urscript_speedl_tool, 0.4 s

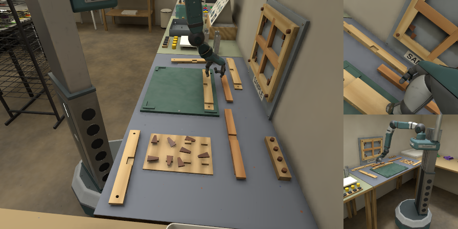R 233 510 995, 1 99 13, 100 0 -9, 36, tips 15 12 124, 15 82 125, 6 43 74. Base. Camera 1366, 1 62 79, 100 -1 0

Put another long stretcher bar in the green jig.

speedl(in_tool([0.178, 0.189, 0.032, 0.01, 0.17, 0.00]), a=5)
rq_move(160)
set_thumb([0.000, 0.000, 0.000])
set_index([0.000, 0.000, 0.000])
set_middle([0.000, 0.000, 0.000])
set_base([0.000, 0.000, 0.000])
